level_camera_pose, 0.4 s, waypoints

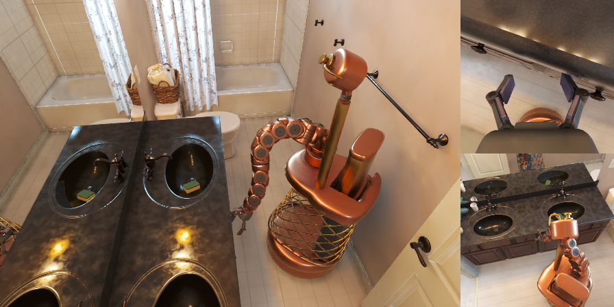R -5 1355 871, -49 83 -27, -46 2 89, 84. Camera 1445, -2 67 74, 100 2 0
R499839468451583473454502589084

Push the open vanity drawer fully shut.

R496839468451583473454501589084
